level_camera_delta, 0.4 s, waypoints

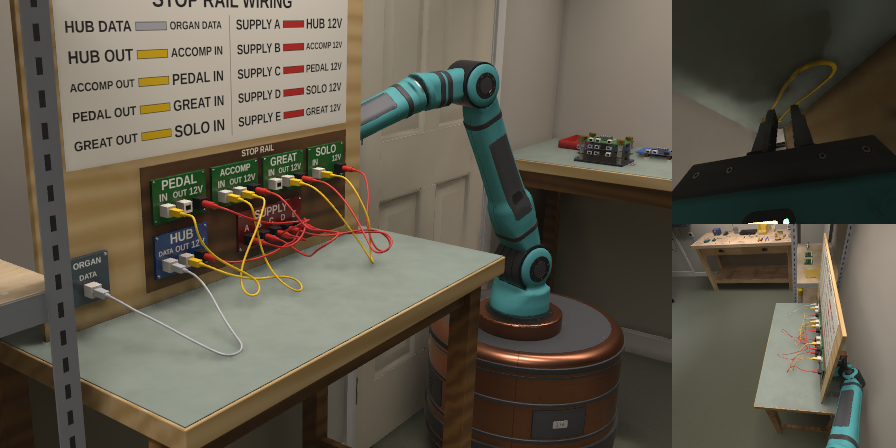R -150 480 1664, -28 65 -71, 93 0 -36, 20. Base. Camera 1374, 0 27 96, 100 -1 0

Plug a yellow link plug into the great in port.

R500518500 B500500500
